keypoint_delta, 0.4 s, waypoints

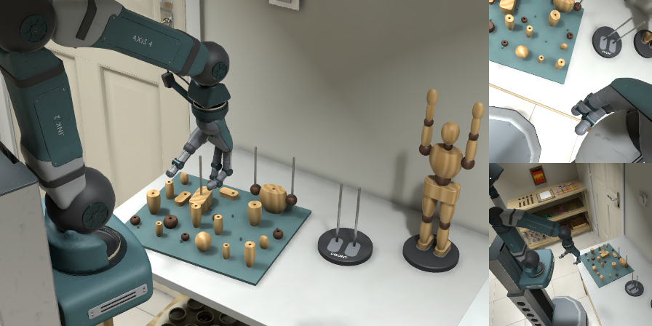R -91 844 1269, -46 82 -34, 65 57 49, 92, tips 15 -12 123, 19 106 124, 4 83 123. Camera 1194, 0 54 84, 100 0 0

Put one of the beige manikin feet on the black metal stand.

R500500500513511510487488490t500500500i496500500m502461456
